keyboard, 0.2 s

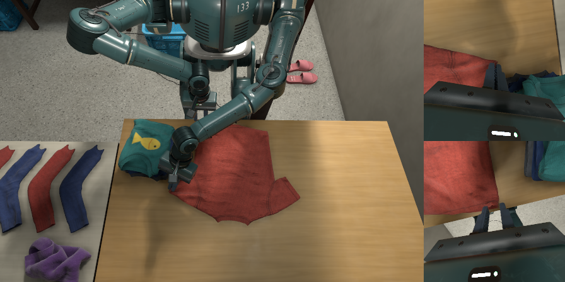R -28 784 472, 0 100 -8, -100 1 5, 24. L -117 809 221, -25 88 -40, -90 -6 44, 3. Base. Camera 859, 1 90 43, 100 -2 0

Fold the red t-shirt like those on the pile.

R> f11 s1 i1
